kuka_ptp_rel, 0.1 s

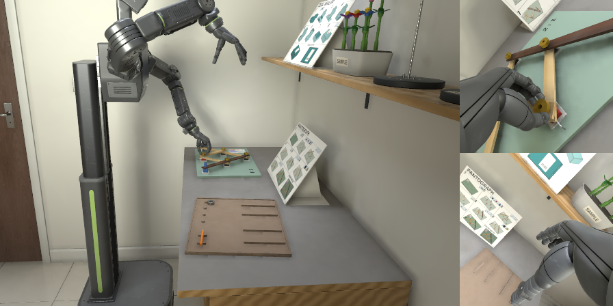R joints -23 106 55 115 -85 81 -142, 450 -331 581, 0 0 -100, 100 0 0, 81, tips 13 -10 103, 18 89 104, 3 90 105, -11 90 102, -24 88 86. L joints 59 61 -119 109 -8 -41 103, 392 258 61, 0 0 -100, -99 15 0, 17, tips 13 -25 105, 20 -55 105, 5 -54 105, -8 -34 53, -18 -33 48. Torso joints 914. Base. Camera 304 -1621 657, 12 95 -30, 99 -11 3

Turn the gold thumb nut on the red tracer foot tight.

R: PTP_REL {A1 -0.05, A2 -0.01, A3 -0.03, A4 -0.02, A5 -0.04, A6 -0.06, A7 -0.02}
L: PTP_REL {A1 2.98, A2 -0.14, A3 -3.10, A4 -2.09, A5 -2.54, A6 7.78, A7 -3.17}
L: GRIP(1.8)
L: SET_little({little_x 0.6, little_y 0.0, little_z -1.4})
